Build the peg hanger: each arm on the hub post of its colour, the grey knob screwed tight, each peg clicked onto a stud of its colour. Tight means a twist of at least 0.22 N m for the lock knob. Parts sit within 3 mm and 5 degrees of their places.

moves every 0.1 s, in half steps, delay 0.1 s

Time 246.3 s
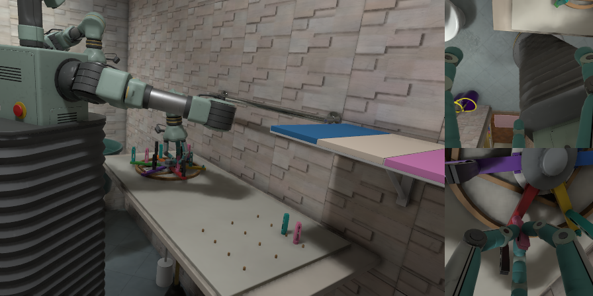C514 R464592534512599509587486548007t500493644i511506645m488508645e501533474 L373530558500600500593500464142t500582647i571459647m429459647e316491593

hold
Rt500510494i482490489m517489490
R497516497t500504498i493497497m506496497
R497514497t500499500i500501500m500501500
R500506498t500497501i502502500m499501500
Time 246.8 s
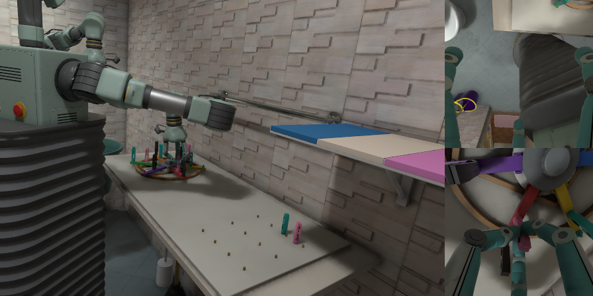C514 R464592534511599508587486548007t500494643i512505645m487508645e501534474 L373530558500600500593500464142t500582647i571459647m429459647e316491593

R500488500t500495501i503503500m498502500
R500464498t500495501i503503500m497502500
R497434497t500488502i508506501m492505501
R499416494500502500500t500488502i506505501
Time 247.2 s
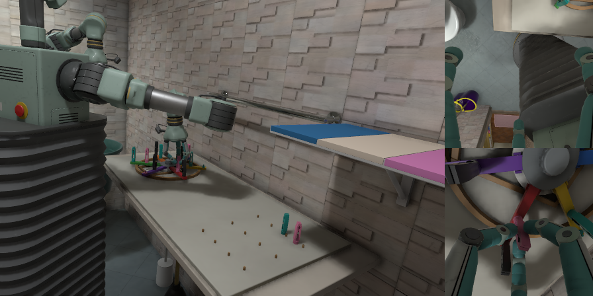C514 R465589534511599508587487548019t500486645i516508646m483510646e501532474 L373530559500600500593500464142t500582647i571459647m429459647e316491593

R506424490500508500500m497502501
R515444484500518500500t500495500
R535472467502538500500t500498500
R554488450504558499500
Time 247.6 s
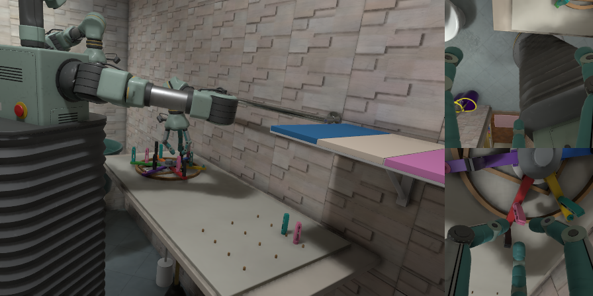C514 R466580532511599507589487543031t500477646i520512646m479512647e501528473 L373530559500600500593500464142t500582647i571459647m429459647e316491593

R576498429508580498500
R588502411510596498500
R596504401512606497500
R599504396514610497500
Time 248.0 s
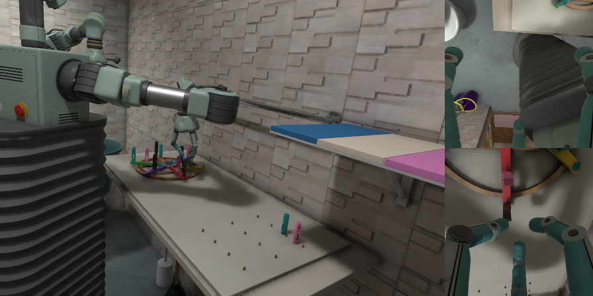C514 R478580521514599506599485501031t500477646i521512646m480512647e501525458 L373530558500600500593500464142t500582647i571459647m429459647e316491593

R599504396515612494500
R598504395517612494500e461454380
R598504395517612494500
R598504395519612493500
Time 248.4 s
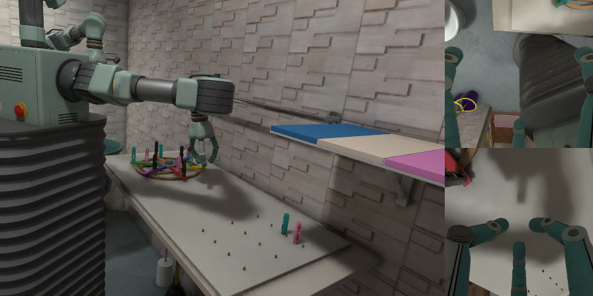C514 R494581505520598503581486443031t500477646i521512646m480512647e497517437 L373530558500600500593500464142t500582647i571459647m429459647e316491593

R598504395521612493500
R598504393520610491500
R598504393522610491500e454490429
R596504393524610490500e456498434
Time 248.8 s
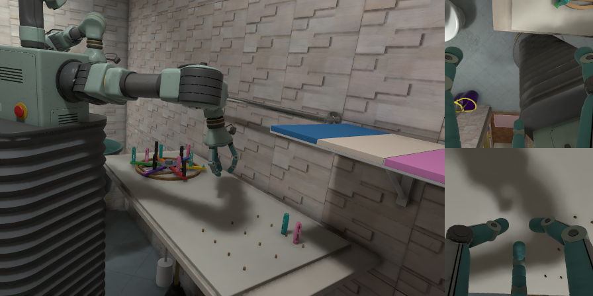C514 R513582486525597500525494403031t500477646i521512646m480512647e487511418 L373530558500600500593500464142t500582647i571459647m429459647e316491593

R596504395526610490500e460510442
R596504393528610487500e464516451
R596504393528608487500
R596506393530608487500
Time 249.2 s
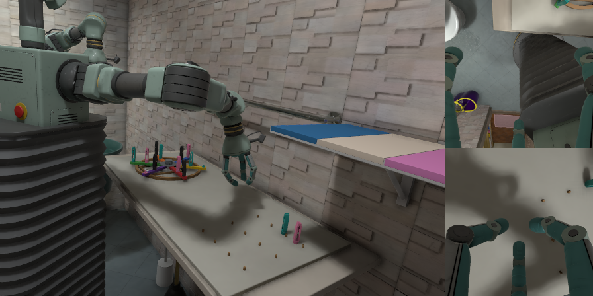C514 R527583471529596498473506404031t500477646i521512646m480512647e482512411 L373530558500600500593500464142t500582647i571459647m429459647e316491593

R596506393530608487500
R596506393532606486500e485534481
R593504396531604484500e488538484
R586502404531596484500e494538491
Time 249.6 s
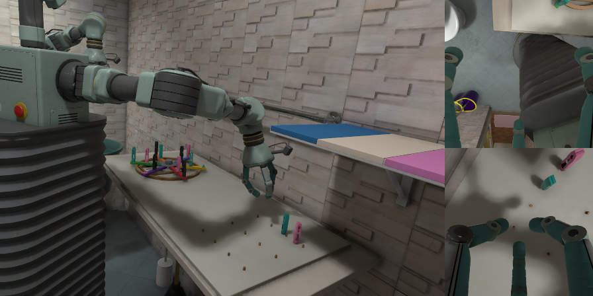C514 R543585455533594496425524438031t500477646i521512646m480512647e478515405 L373530559500600500593500464142t500582647i571459647m429459647e316491593

R570504422528578487500e498532499
R552504441523558493500e500528500 Le504500499
R531506464518536498500
R514508480515518501500
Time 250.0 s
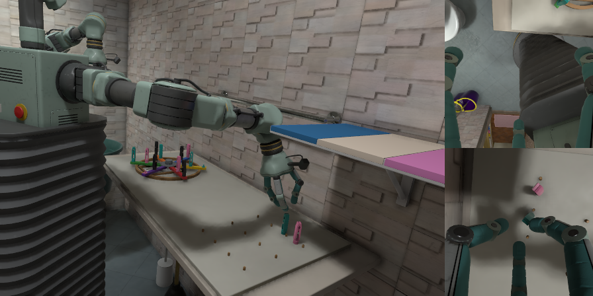C514 R554586442537593495409535479031t500477646i521512646m480512647e476521404 L373530558500600500593500464142t500582647i571459647m429459647e316491593

R504506491
hold
hold
hold
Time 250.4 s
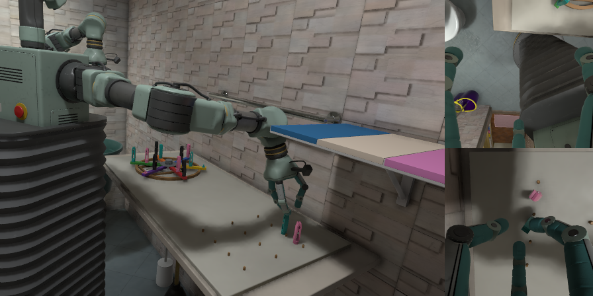C514 R556587441536593498408535485031t500477646i521512646m480512647e476523404 L373530559500600500593500464142t500582647i571459647m429459647e316491593

R496516499500504500500
R493536497500506500500
R493550497
R495550497500504500500
R495534497
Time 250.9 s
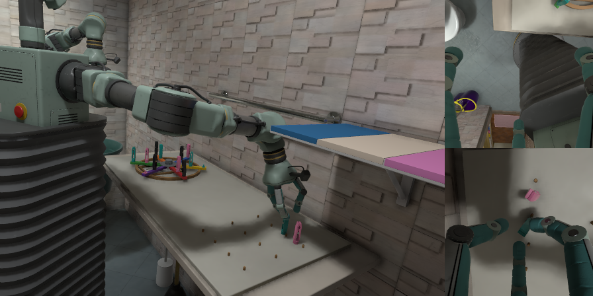C514 R555593440536593497407535487031t500477646i521512646m480512647e476525404 L373530559500600500593500464142t500582647i571459647m429459647e316491593

hold
hold
R498498499
hold
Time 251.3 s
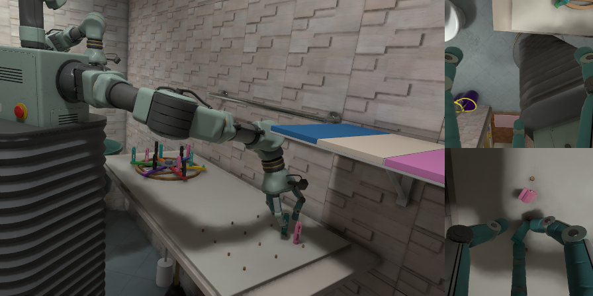C514 R555596440536593496407535488031t500477646i521512646m480512647e476526404 L373530558500600500593500464142t500582647i571459647m429459647e316491593

hold
R498498500t500504500i496498500m504497500
hold
R498500499t500504500i496498500m504497500
R498498499t500504500i496498500m505497500
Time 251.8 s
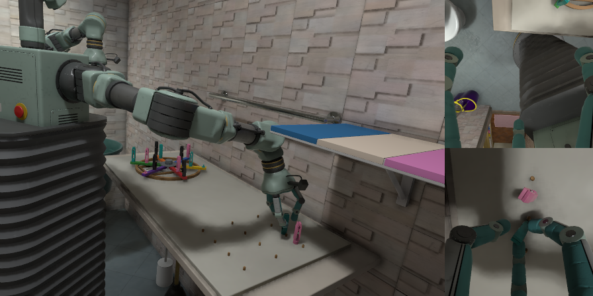C514 R555597440536593496407535488023t500480646i517510647m483510647e477526404 L373530559500600500593500464142t500582647i571459647m429459647e316491593

Rt500504500i496498500m505497500
R498494499t500504500i496497500m505497500
R496476499t500504501i496497500m505497500
R496458499t500504501i500500499m501500500e497490497
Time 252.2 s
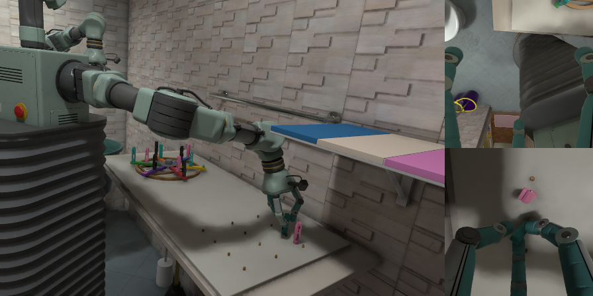C514 R555596440536593496407535488015t500485646i515508647m487507648e477526404 L373530558500600500593500464142t500582647i571459647m429459647e316491593

R496442499t500505500i500501499m500501499e500486498
R496440499498500499500t500506500e500484498
R491450504495500497500
R480464513493500497500t500506496i490494495m512493494
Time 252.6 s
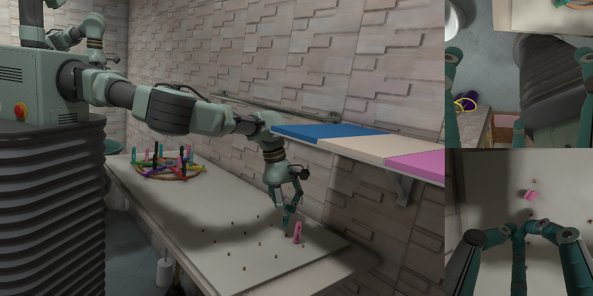C514 R555589440536593496407535488013t500490647i515509647m486508647e476524404 L373530558500600500593500464142t500582647i571459647m429459647e316491593

R457474529494500501500t500512492i482490490m520489489
R432478545497500505500t500516488i476486484m525486483
R408480561500498510500t500515490i477488485m523488484e495486495
R391478571501498512500t500514491e497490495
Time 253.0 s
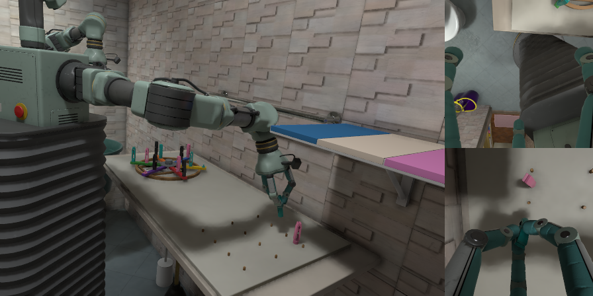C514 R546585446535594493407534487006t500494644i513506645m489505646e475520402 L373530559500600500593500464142t500582647i571459647m429459647e316491593

R383476577503498514500t500513492
R381476579503500514500i477489485
R379478580504500516500
R379478580504498516500e516492517
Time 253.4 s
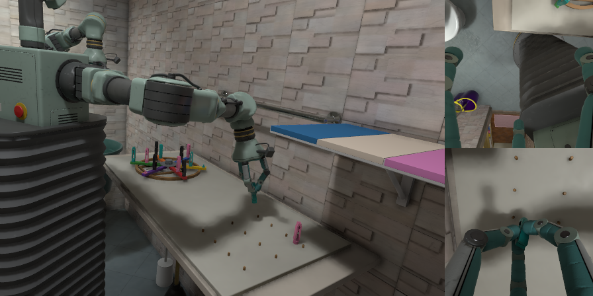C514 R528581459528596495405527486006t500494644i513506645m489505646e475518402 L373530559500600500593500464142t500582647i571459647m429459647e316491593

R379478580504498516500e522498522
R381478579504498516500e529506528
R393480570503498514500
R411486560503498512500
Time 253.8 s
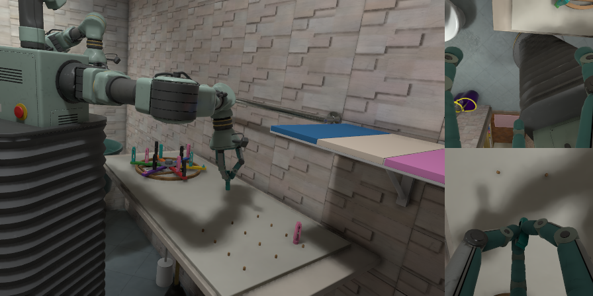C514 R509578472520598497403520486006t500494644i513506645m489505646e478518406 L373530559500600500593500464142t500582647i571459647m429459647e316491593

R437504539
R460516524
R480518511
R491510504502500501500t500512493i476490485m524489484
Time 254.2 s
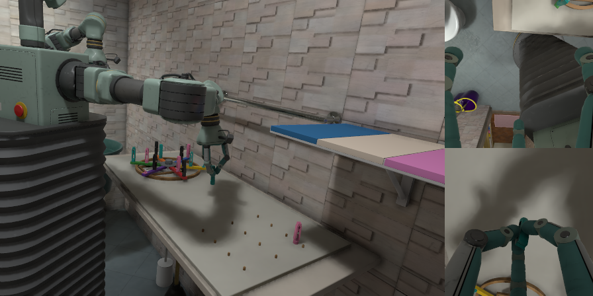C514 R501580477517598498402517485006t500494644i513506645m489505646e481519409 L373530559500600500593500464142t500582647i571459647m429459647e316491593

hold
hold
hold
R496498517500490500500
